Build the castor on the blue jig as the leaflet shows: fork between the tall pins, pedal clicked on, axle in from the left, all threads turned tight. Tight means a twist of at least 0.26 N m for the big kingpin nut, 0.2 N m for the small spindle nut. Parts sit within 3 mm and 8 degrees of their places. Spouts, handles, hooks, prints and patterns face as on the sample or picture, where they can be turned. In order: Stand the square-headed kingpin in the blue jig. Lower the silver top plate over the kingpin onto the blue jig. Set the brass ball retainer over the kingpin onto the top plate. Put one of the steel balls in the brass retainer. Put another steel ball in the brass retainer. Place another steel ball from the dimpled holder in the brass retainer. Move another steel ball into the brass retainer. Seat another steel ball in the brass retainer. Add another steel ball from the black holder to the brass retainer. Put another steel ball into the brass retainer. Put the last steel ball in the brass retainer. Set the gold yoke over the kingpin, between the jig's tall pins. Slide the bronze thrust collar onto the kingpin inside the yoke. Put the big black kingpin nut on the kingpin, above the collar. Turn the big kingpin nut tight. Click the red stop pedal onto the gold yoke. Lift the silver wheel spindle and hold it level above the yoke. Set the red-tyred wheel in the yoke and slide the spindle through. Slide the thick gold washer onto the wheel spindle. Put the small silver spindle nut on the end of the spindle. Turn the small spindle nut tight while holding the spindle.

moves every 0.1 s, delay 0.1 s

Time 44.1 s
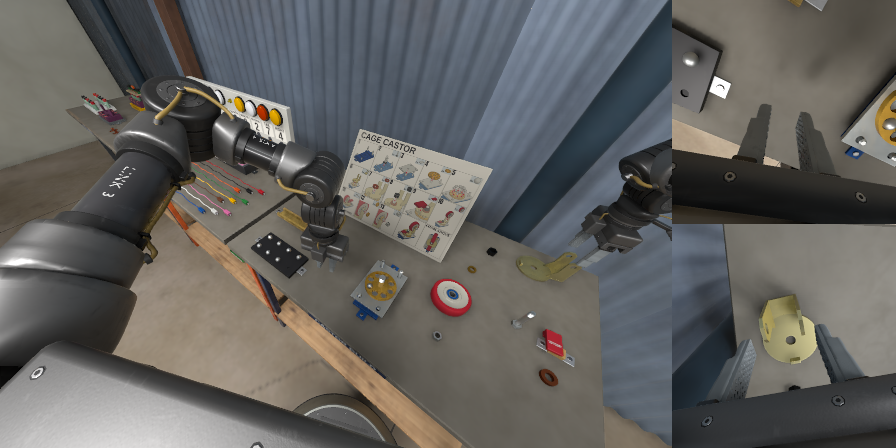C546 R665625342500600500462500407060e628543290 L491634339501600501593500464026e440536344

L445502520500486501500
L446502519499486501500
L448503519500487500500
L451506517500487500500e456503488
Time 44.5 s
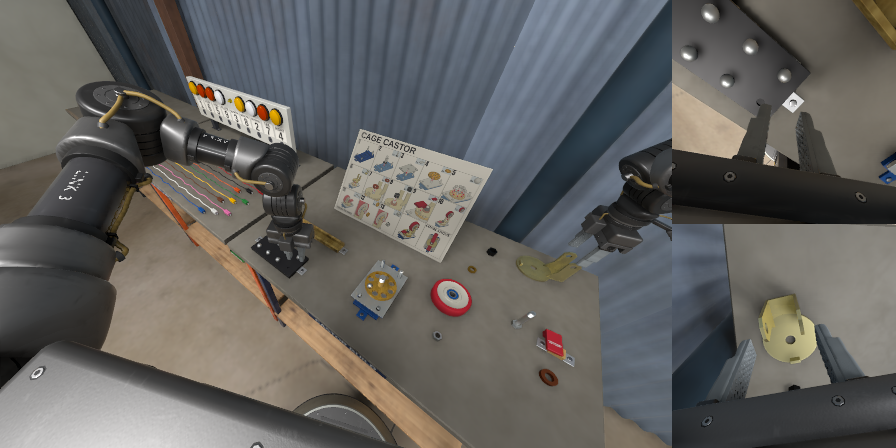C546 R665624342500600500462500407060e629543290 L469634347500600500599500483026e418537342

L464510512500491500500
L479511507500495500500
L491508503
L498503502
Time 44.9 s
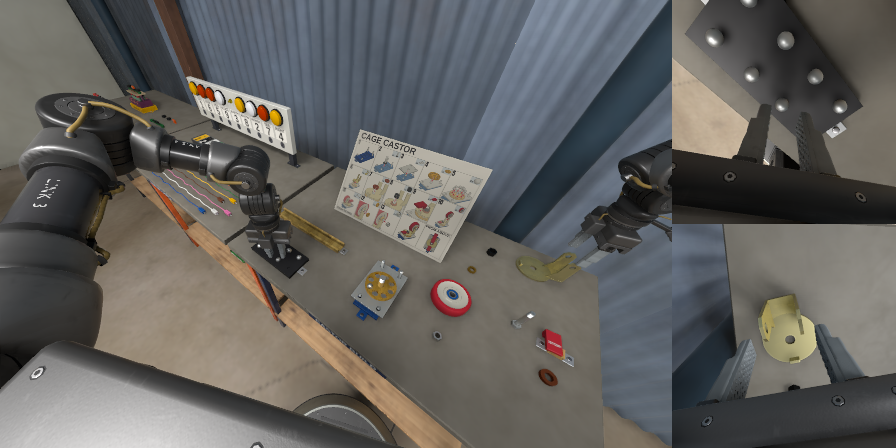C546 R665625342500600500462500407060e629543290 L456639352501600500600499495026e405540338

hold
hold
hold
L500505500500499500500
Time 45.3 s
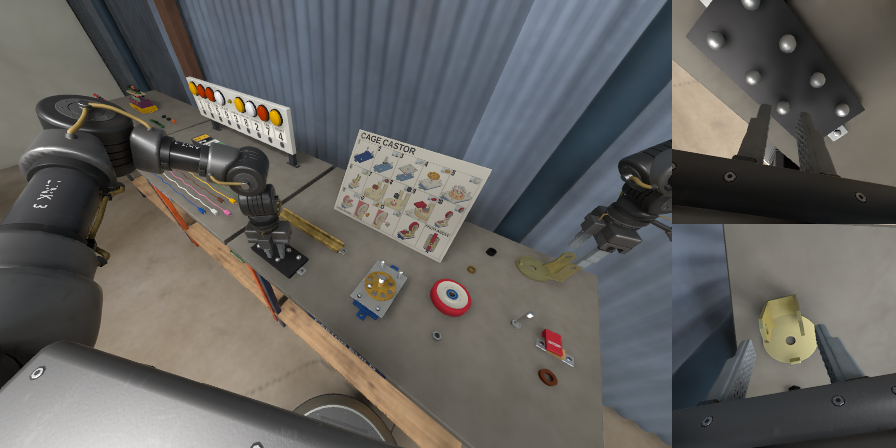C546 R665625342500600500462500407060e628543290 L456639352500600500600500495026e404541338

L500510500
L500514499
L500513499
L500508500
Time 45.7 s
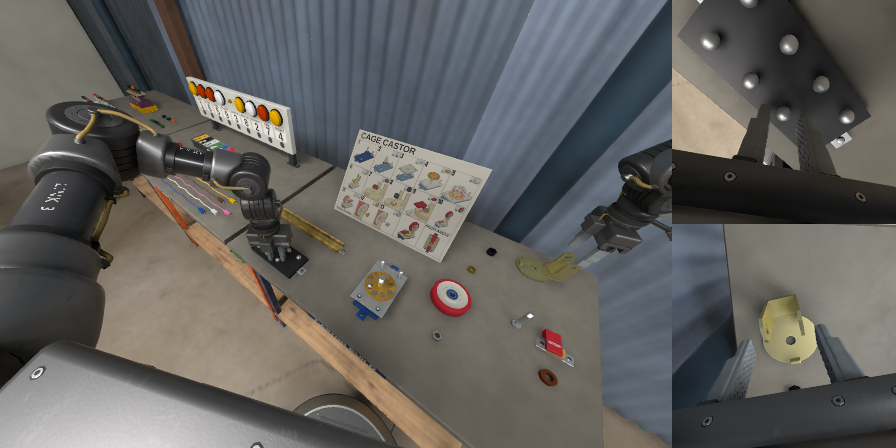C546 R665625342500600500462500407060e628543290 L456643352500600500600500495026e404543338

hold
hold
hold
L500500500500500501485
hold
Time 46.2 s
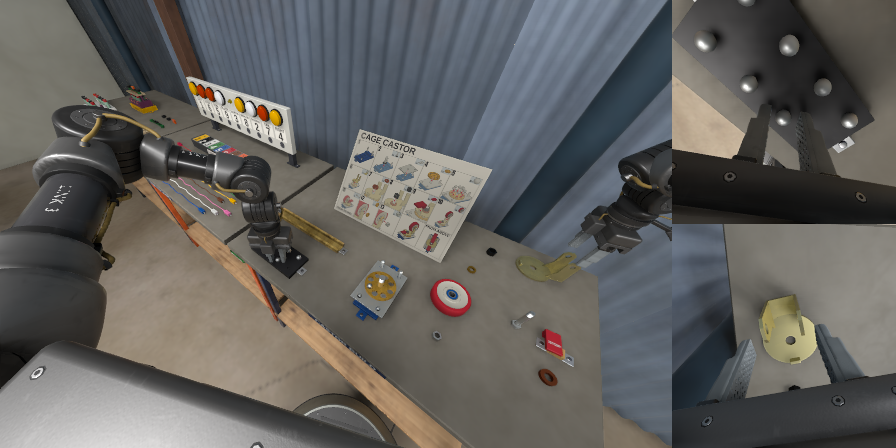C546 R665625342500600500462500407060e628543290 L456644352500600500600500495026e405544339

L500500500500500500500
hold
L501496499
L502489499
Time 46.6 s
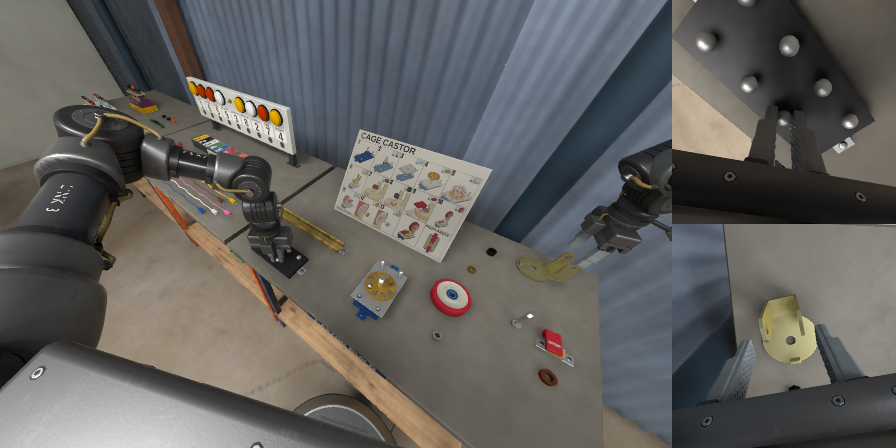C546 R665625342500600500462500407060e628543290 L456644352500600500600500495015e405544339

L511482495500499500500
L525478489500498500500
L538477484500498500500e532482507
L545480481500497500500e540483508
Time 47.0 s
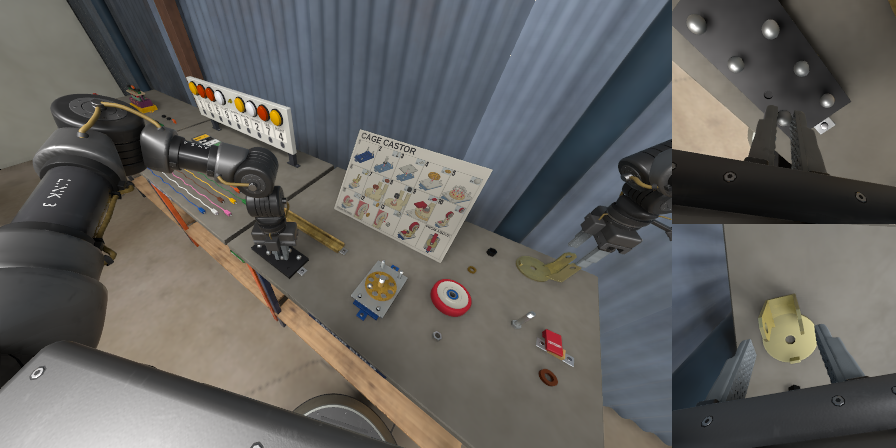C546 R665625342500600500462500407060e629543290 L463637349500600500600500497015e408541340

L548481481500497500500e543487508
L548482480500497500500e544491507
L547483480500497500500e547489504
L547484480500497500500
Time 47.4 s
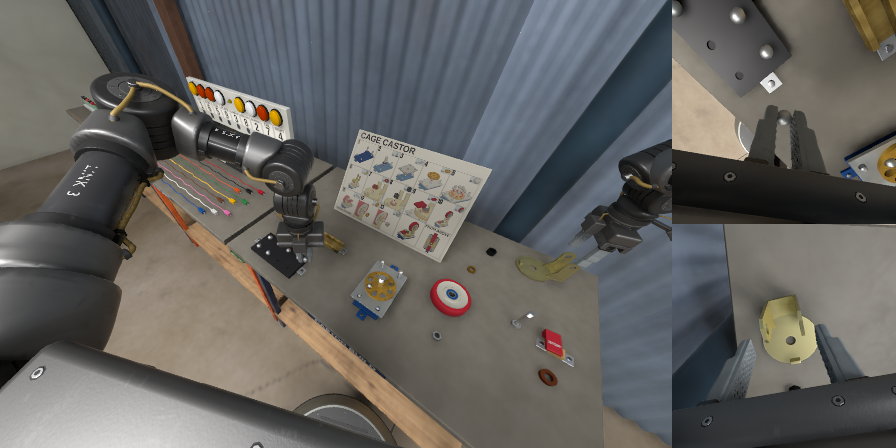C546 R665625342500600500462500407060e628543290 L482629341500600501600500501015e425535343

L548483480499497500500
L548483480499497500500
L548483480500496500500
L548483480
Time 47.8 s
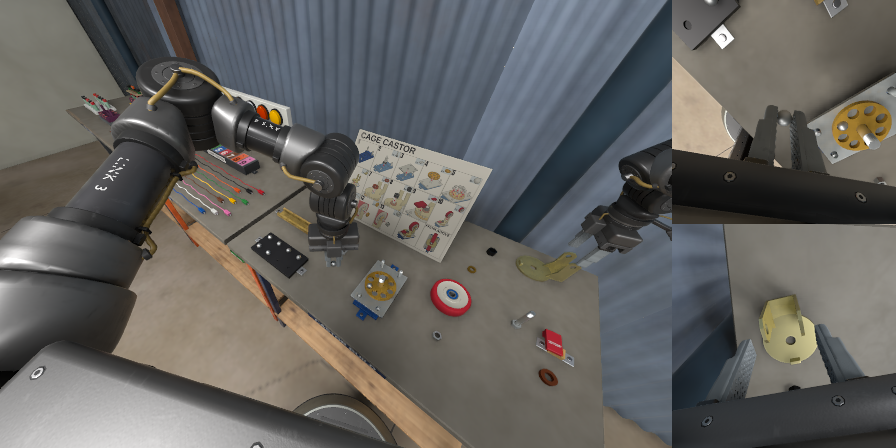C546 R665625342500600500462500407060e628543290 L502622333499600500600501506015e444530343

L548485480500497499500e546487488
L547489480500497499500e547482483
L540501483500497500500e542491485
L528518488500498500500e532509492
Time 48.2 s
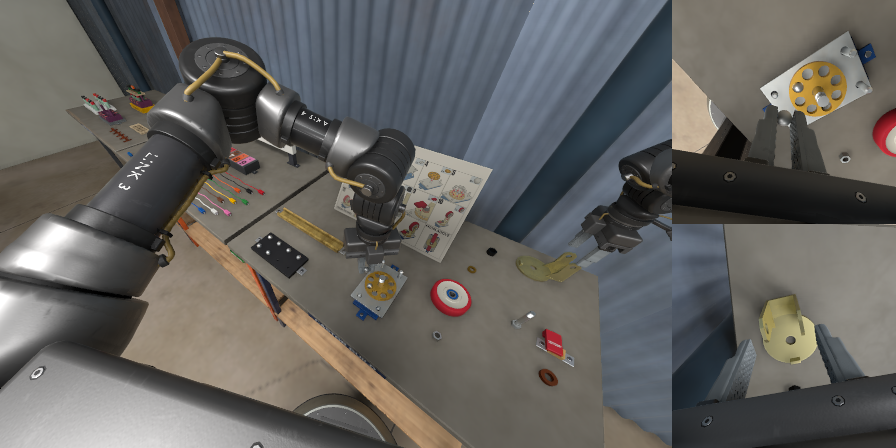C546 R665625342500600500462500407060e628543290 L521617325500600500599500510015e464525338

L515533494
L505542499
L500539500
L499531500
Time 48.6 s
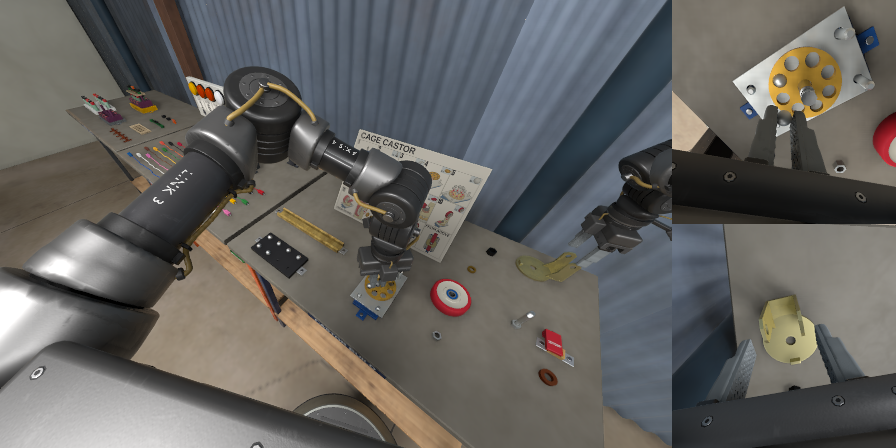C546 R665625342500600500462500407060e628543290 L527631323499600500599501512015e474532336

L500522499
L500515499
L500510500
hold
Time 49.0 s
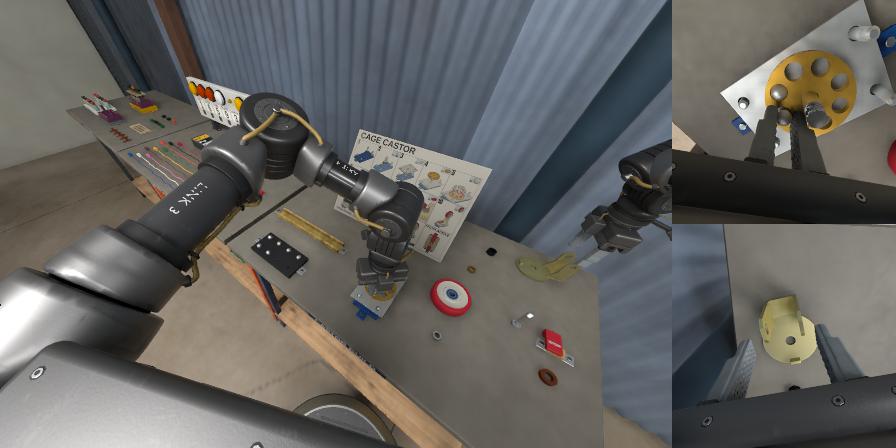C546 R665625342500600500462500407060e628543291 L527639323500600500599500512015e476540337

hold
hold
L500499500500500500510
L500500500500500500504
L499499500
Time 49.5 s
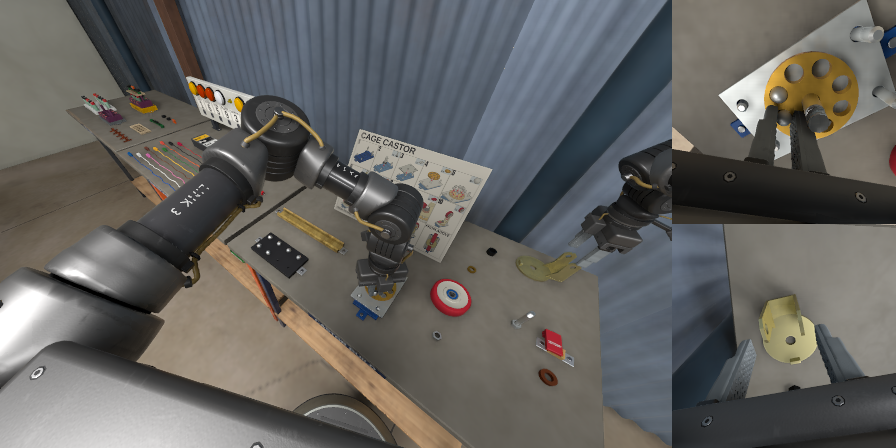C546 R665625342500600500462500407060e628543290 L527640323500600500599500512015e476541337

L499493500
L500484500
L500470500
L498459500500501500508e491467497
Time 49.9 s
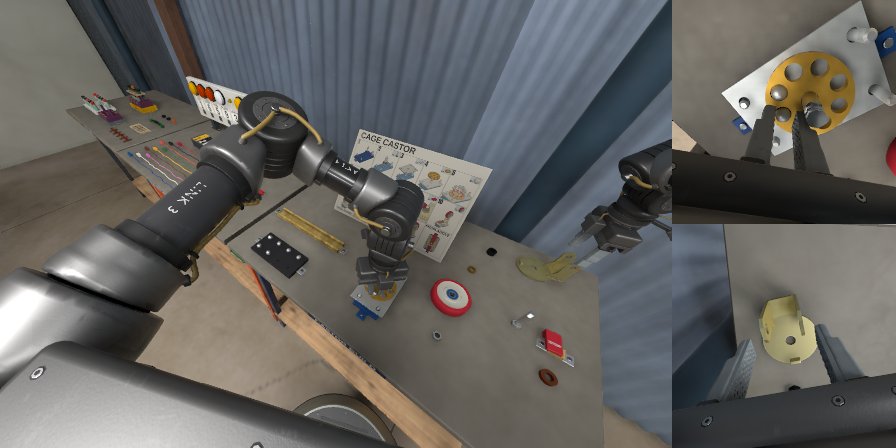C546 R665625342500600500462500407060e628543290 L527637323500600500599500512019e475539337

L484462506500509500500e480467500
L469472514500519500500e465472505
L457489520500526500500e457485509
L451501522499529500500e455493509
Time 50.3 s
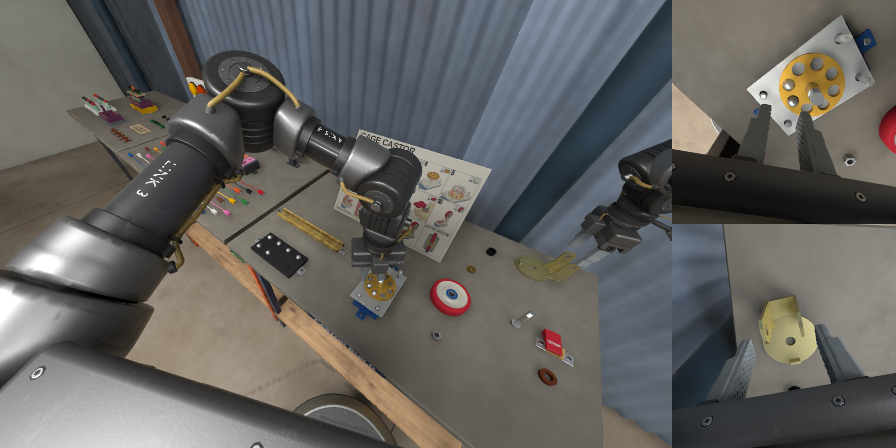C546 R665625342500600500462500407060e628543291 L521623326500600501600500499027e467527338

L449508522499531501500
L451509522500531500500
L452509522500531500500
L450509522500531500500
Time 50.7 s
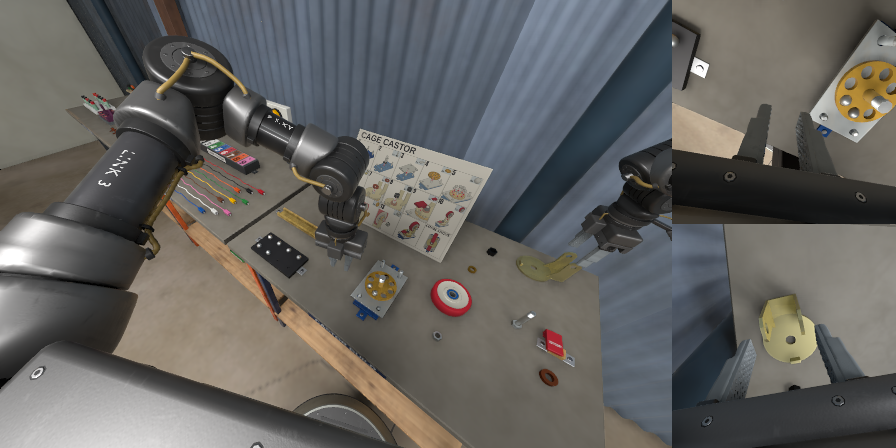C546 R665624342500600500462500407060e628543290 L501624334500600500591500458027e448525341

L450509522500531500500
L451509522500531500500e458499497
L451509522500531500500e458499495
L452508522500531500500e454509495
